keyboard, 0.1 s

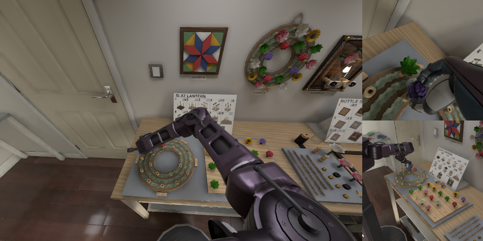R -171 619 400, 0 100 0, -2 0 100, 30, tips 13 19 104, 21 62 105, 5 61 105, -8 35 50, -18 34 45. Base. Head -26 44. Camera 709, 0 70 72, 100 0 0

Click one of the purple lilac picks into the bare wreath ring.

> d1 f2 x16 ring 0 0 -1 little -1 0 -1
